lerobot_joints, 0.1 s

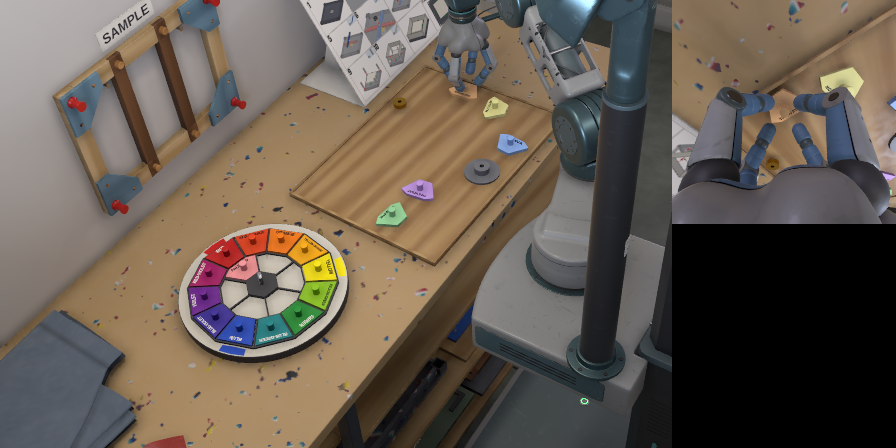R joints 74 -41 53 64 0 62 -133, 528 -431 54, 0 0 -100, -17 98 0, 42, tips 0 -30 157, 30 0 157, 0 30 157, -30 0 157. Torso joints 578. Base. Camera -376 1017 1388, 48 -50 -72, -80 -58 -13
{"j1.pos": 74.0, "j2.pos": -41.4, "j3.pos": 53.4, "j4.pos": 64.3, "j5.pos": 0.1, "j6.pos": 62.4, "j7.pos": -132.9, "grip.pos": 26, "thumb_x.pos": 0.0, "thumb_y.pos": -30.3, "thumb_z.pos": 157.4, "index_x.pos": 30.4, "index_y.pos": 0.0, "index_z.pos": 157.1, "middle_x.pos": 0.0, "middle_y.pos": 30.3, "middle_z.pos": 157.3, "ring_x.pos": -30.0, "ring_y.pos": 0.0, "ring_z.pos": 157.2, "t1.pos": 577.9, "forward.pos": 0.0, "left.pos": 0.0, "turn_left.pos": 0.0}

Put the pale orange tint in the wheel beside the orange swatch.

{"j1.pos": 74.0, "j2.pos": -41.3, "j3.pos": 54.8, "j4.pos": 64.6, "j5.pos": 0.2, "j6.pos": 60.6, "j7.pos": -132.9, "grip.pos": 11, "thumb_x.pos": 0.0, "thumb_y.pos": -18.3, "thumb_z.pos": 157.4, "index_x.pos": 19.4, "index_y.pos": 0.0, "index_z.pos": 157.1, "middle_x.pos": 0.0, "middle_y.pos": 18.3, "middle_z.pos": 157.3, "ring_x.pos": -19.0, "ring_y.pos": 0.0, "ring_z.pos": 157.2, "t1.pos": 577.9, "forward.pos": 0.1, "left.pos": 0.0, "turn_left.pos": 0.0}
